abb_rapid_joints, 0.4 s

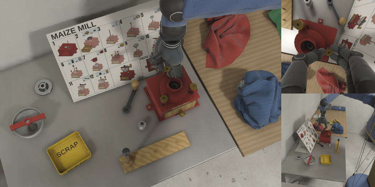R joints 98 49 -111 112 -74 -1 149, 690 -287 141, 0 1 -100, 100 7 0, 13, tips 0 -19 176, 15 16 176, -15 17 177. Torso joints 770. Base. Camera 249 66 1213, 35 -19 -92, -50 -86 -1
MoveAbsJ [98.1,48.5,-110.8,112.3,-74.2,-0.6,148.7], vmax, fine, tool0;
g_MoveTo 13.3;
Set_thumb [0.0,-19.2,176.3];
Set_index [15.2,16.0,176.4];
Set_middle [-15.2,17.3,176.8];
Set_torso [769.8];
Set_base [0.0,0.0,0.0];

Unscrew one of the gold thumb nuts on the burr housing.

MoveAbsJ [100.9,47.9,-114.5,112.1,-71.8,0.8,102.3], vmax, fine, tool0;
g_MoveTo 0.0;
Set_thumb [0.0,-6.2,171.1];
Set_index [15.2,8.9,174.2];
Set_middle [-15.2,8.8,174.0];
Set_torso [767.9];
